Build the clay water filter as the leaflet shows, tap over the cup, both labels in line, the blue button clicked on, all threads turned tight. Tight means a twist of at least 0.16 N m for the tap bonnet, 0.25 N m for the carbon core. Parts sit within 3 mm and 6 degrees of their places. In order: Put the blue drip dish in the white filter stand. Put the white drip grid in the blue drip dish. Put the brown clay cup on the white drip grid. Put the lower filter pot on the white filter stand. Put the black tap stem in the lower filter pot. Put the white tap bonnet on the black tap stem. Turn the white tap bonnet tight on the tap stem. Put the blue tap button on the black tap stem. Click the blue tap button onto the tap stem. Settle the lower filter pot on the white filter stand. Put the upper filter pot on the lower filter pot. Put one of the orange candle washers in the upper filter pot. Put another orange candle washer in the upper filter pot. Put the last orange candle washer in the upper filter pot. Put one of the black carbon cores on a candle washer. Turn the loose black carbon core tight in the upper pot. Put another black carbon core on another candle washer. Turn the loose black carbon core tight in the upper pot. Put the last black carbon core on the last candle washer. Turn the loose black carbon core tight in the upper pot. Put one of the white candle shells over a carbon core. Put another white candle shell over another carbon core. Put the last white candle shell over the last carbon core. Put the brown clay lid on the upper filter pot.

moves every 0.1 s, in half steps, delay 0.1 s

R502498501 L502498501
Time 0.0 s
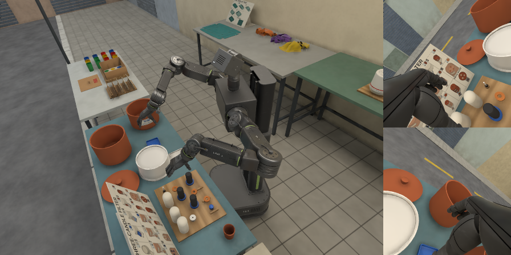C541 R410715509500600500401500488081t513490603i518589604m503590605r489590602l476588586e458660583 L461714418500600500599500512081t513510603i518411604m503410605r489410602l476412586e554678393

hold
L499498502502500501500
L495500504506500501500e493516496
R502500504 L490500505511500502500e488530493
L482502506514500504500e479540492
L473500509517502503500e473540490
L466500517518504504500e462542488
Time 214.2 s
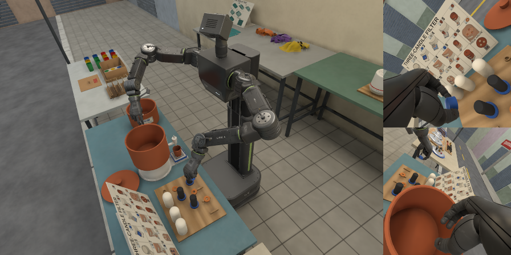C541 R404697502500600500506499400024t513521605i520557605m505558605r491534555l481534549e419639599 L470727421510599486582500557010t513476605i513445605m506462552r491464547l481465543e550653421

B499490463
B499491469
B500493476
B500494482
Lt502492498 B500496488
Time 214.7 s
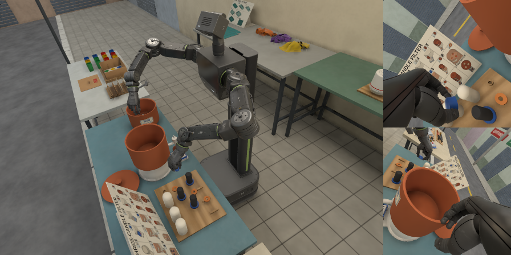C541 R398697522500600499495499400024t513521605i520557605m505558605r491534555l481534549e423639613 L454727433508599485588500548010t513476605i513445605m506462552r491464547l481465543e536653424

B500498493
hold
hold
L526518476492502497500
L551538452485502493500t500492498
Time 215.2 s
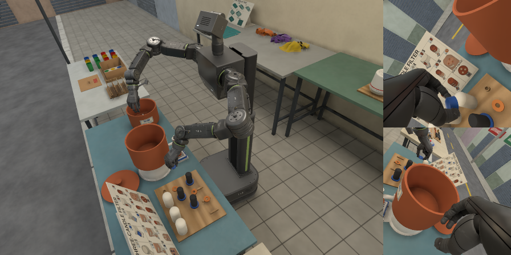C541 R396697526500600500493500400024t513521605i520557605m505558605r491534555l481534549e424639617 L450727436508599485589500546010t514476605i513445605m506462552r491464547l481465543e532653425

L574556431480504490500
L582564422476504490500
L584566418476504490500
L584566418476504490500
L584566418476504490500e545524507
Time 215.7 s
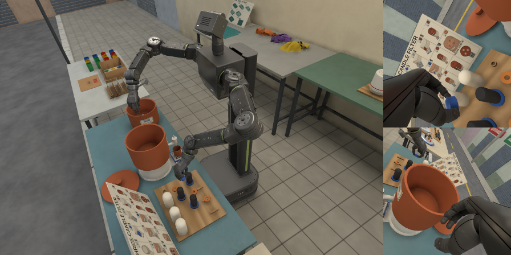C541 R397697525500600500493500400024t513521605i520557605m505558605r491534555l481534549e424639617 L464738422513595472590501544010t514476605i513445605m506462552r491464547l481465543e542657425

L586566419474504489500
L587566417474502489500
L586566419474504489500
L584566418474504489500t499492498
L584566418474504489500
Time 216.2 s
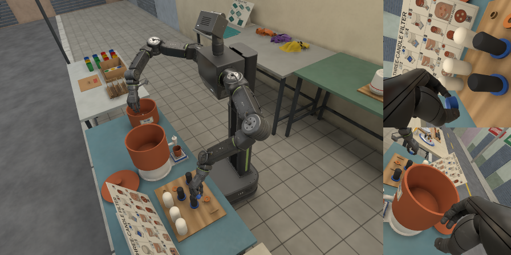C541 R397697525500600500493500400024t513521605i520557605m505558605r491534555l481534549e424639617 L482752404520587455591501541010t514476605i513445605m506462552r491464547l481465543e549661426

L584566418476504490500
L585566421476504490500
L580562425478504491500
L570556433479502492500e482544506
L551550452485502493500
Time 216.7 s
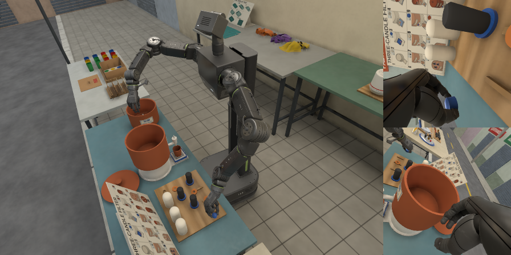C541 R397697525500600500493500400024t513521605i520557605m505558605r491534555l481534549e424639617 L499766385524576440592500538010t513476605i513445605m506462552r491464547l481465543e548667427

L532544471489500495500
L515530488
hold
hold
L501498503500500500500
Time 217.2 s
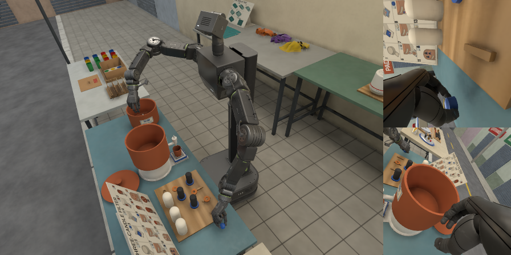C541 R396697525500600500493500400024t513521605i520557605m505558605r491534555l481534549e424639617 L506774378526571434593500537010t513476605i513445605m506462552r491464547l481465543e545674428

hold
hold
L501508503
L501520503501500503500
L501526503
L502522501
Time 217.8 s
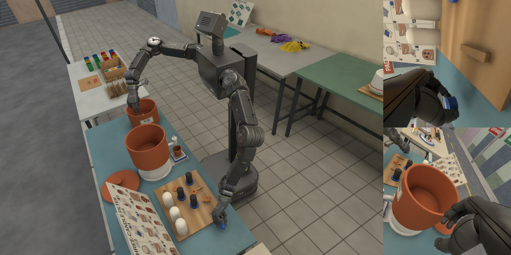C541 R397697525500600500493500400024t513521605i520557605m505558605r491534555l481534549e424639617 L506777378526571435593501537010t513476605i513445605m506462552r491464547l481465543e544675428

L502516501
L502512501
L501510503
L501510503
hold
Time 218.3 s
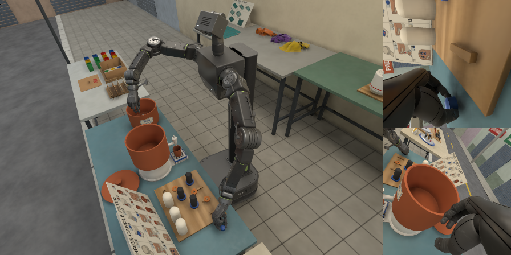C541 R397697525500600500493500400024t513521605i520557605m505558605r491534555l481534549e424639617 L506780378525571435593501537010t513476605i513445605m506462552r491464547l481465543e541679429

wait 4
L501498503t502492498
L501498506
hold
hold
L501498503
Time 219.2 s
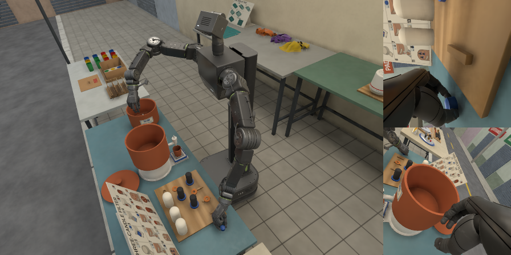C541 R396697525500600500493500400024t513521605i520557605m505558605r491534555l481534549e424639617 L506781379526571435593501537010t513476605i513445605m506462552r491464547l481465543e541679429

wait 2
Lt501496499i501504499
L501498503500498500500t500499500i500500501
Lt500501500i500499500
L502498501500500500500t500502500i500499500
L500498500t500502500i500498499
Lt500503500i500497500
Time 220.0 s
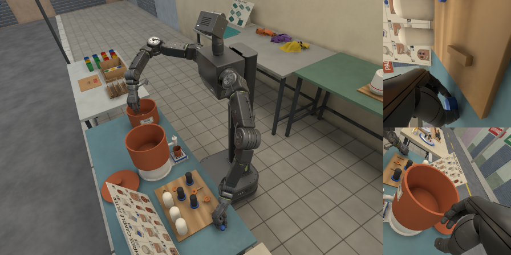C541 R396697525500600500493500400024t513521605i520557605m505558605r491534555l481534549e424639617 L506781379526571435593501538012t512478605i513444606m506462552r491464547l481465543e541679429

Lt500509500i500492500m500501504r500501503l501502502
L501492503m500502506l500501502
L501468503t500506500m500501507r500502506l500501504
L501440503t500502500m500500505r500500504l500501502
L502424501m500500504r500500503l501502503
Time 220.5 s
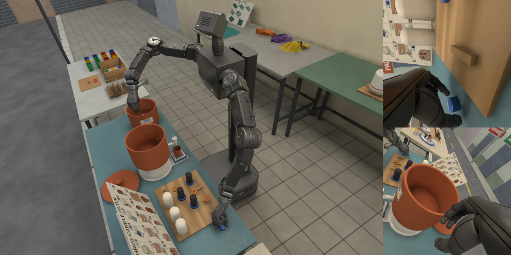C541 R396697525500600500493500400024t513521605i520557605m505558605r491534555l481534549e424639617 L506779379526571435593501538024t512486605i513436605m506464559r492466551l481466546e542678429

L502424501r500500502l501501503
L502448501l501501502
L501472503r500500502
Lm500500501r500500501l500500501
hold
